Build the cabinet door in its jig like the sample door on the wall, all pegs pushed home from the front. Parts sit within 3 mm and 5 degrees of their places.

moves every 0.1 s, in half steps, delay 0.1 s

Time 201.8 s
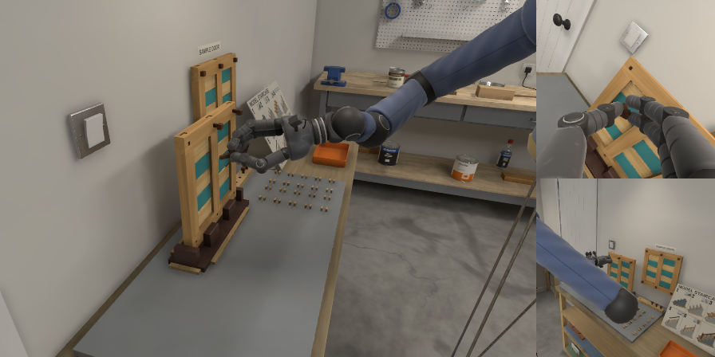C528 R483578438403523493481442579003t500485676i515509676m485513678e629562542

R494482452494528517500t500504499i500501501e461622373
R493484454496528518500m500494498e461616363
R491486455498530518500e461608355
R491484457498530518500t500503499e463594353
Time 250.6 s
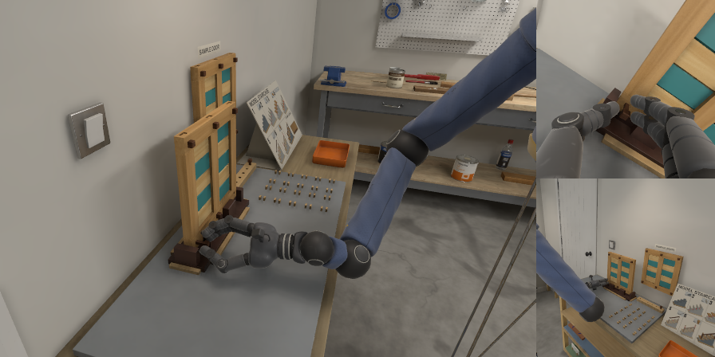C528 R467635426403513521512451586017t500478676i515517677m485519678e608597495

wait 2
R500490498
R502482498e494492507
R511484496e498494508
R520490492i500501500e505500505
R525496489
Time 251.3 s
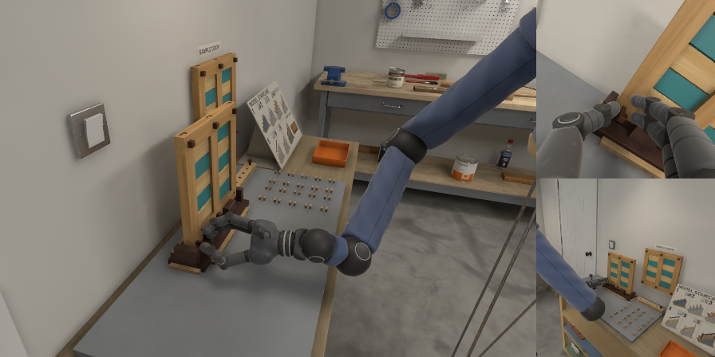C528 R467632426403513522513451586017t500479676i515518677m485519678e607596496

R522500490
R515500495
Ri500501501
R500498498
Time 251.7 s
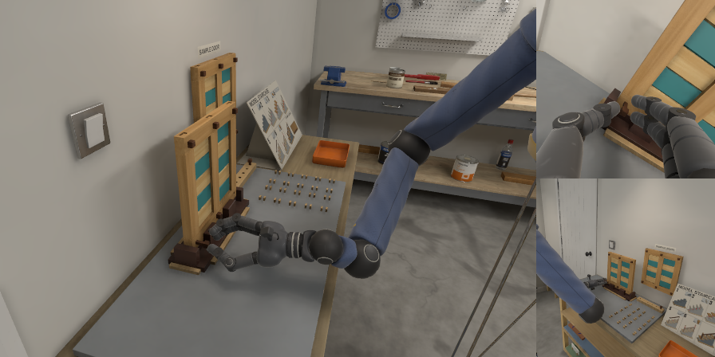C528 R472632424403514521512451586017t500479676i515518677m485519678e610597496

hold
hold
hold
R501498494487504501500
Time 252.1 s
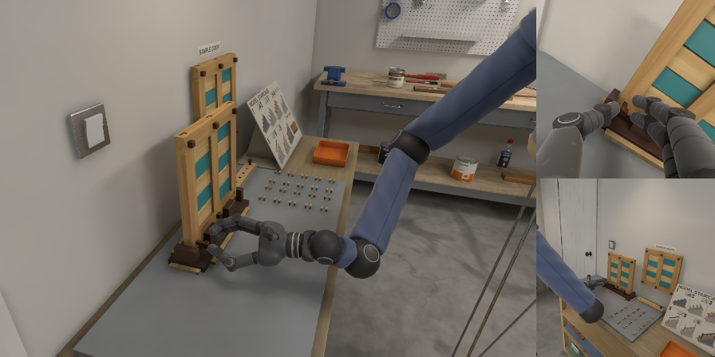C528 R471632424403513522512451586017t500479676i515519678m485519678e610597496

R500498492471510502500
R498498491459514502500e505514477
R496498489451516502500e505514477
R496498489448516503500e510518473
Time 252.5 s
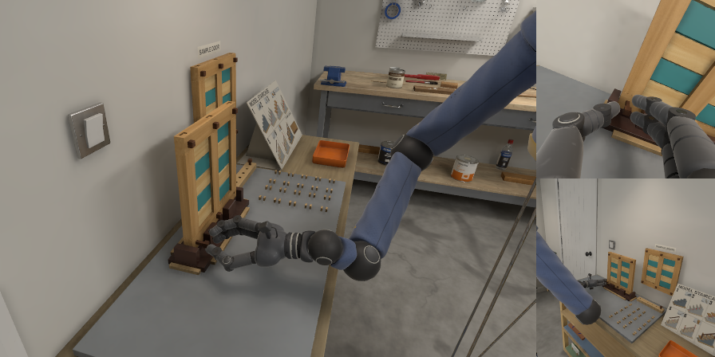C528 R471633423405518525520473594017t500479676i515519678m485519678e611600493

R498500489450516504500e512520474
R495498493456514503500e508514479
R493496494467512503500
R491496496481506502500
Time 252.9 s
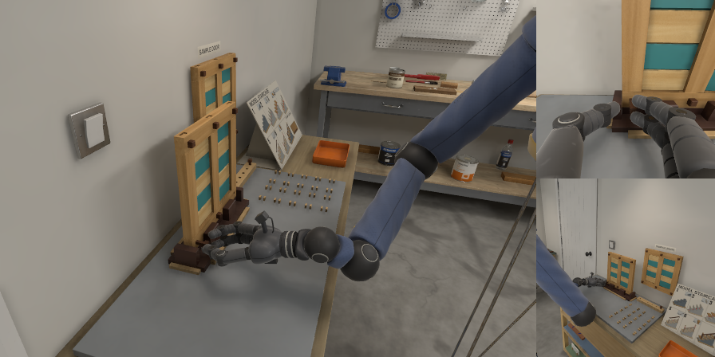C528 R470633422407525528531508595017t500479676i515519678m485519678e613604487

R489496496
R488492500
R490494498
R495494497
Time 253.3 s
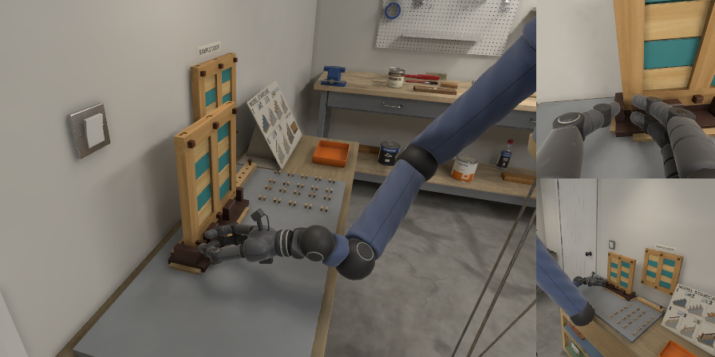C528 R467632422408526528532513594017t500479676i515519678m485519678e612604485

hold
hold
hold
R496498499
R490498500e489494504
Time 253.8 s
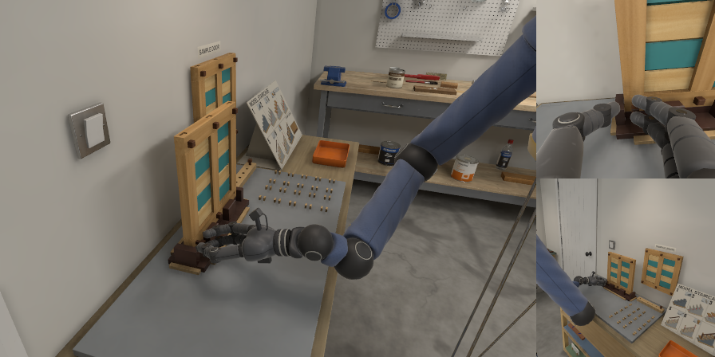C528 R466632422408526528532513594017t500479676i515519678m485519678e612604485

R485498501e487492503
R487498501e489494502
R494496501
hold
